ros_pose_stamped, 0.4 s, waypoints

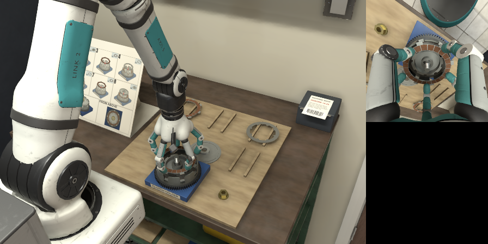R 442 0 104, 0 0 -100, 39 92 0, 91, tips 0 -53 146, 57 -20 147, 32 43 147, -32 43 147, -57 -20 147. Base. Camera -191 -444 845, 65 43 -63, 51 -86 -5
pose: {position: {x: 0.4423, y: 0.0002, z: 0.1045}, orientation: {x: 0.196, y: 0.981, z: 0.001, w: 0.001}}
gripper: {position: 0.0907}
thumb: {thumb_x: 0.0000, thumb_y: -0.0530, thumb_z: 0.1463}
index: {index_x: 0.0575, index_y: -0.0200, index_z: 0.1467}
middle: {middle_x: 0.0321, middle_y: 0.0430, middle_z: 0.1466}
ring: {ring_x: -0.0319, ring_y: 0.0428, ring_z: 0.1465}
little: {little_x: -0.0568, little_y: -0.0197, little_z: 0.1467}
base: {forward: 0.0000, left: 0.0000, turn_left: 0.000}

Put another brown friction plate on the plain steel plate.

pose: {position: {x: 0.4423, y: 0.0002, z: 0.0965}, orientation: {x: 0.196, y: 0.981, z: -0.001, w: 0.000}}
gripper: {position: 0.0762}
thumb: {thumb_x: 0.0000, thumb_y: -0.0439, thumb_z: 0.1452}
index: {index_x: 0.0325, index_y: -0.0107, index_z: 0.1426}
middle: {middle_x: 0.0190, middle_y: 0.0253, middle_z: 0.1416}
ring: {ring_x: -0.0191, ring_y: 0.0259, ring_z: 0.1416}
little: {little_x: -0.0319, little_y: -0.0106, little_z: 0.1426}
base: {forward: 0.0001, left: 0.0003, turn_left: 0.000}
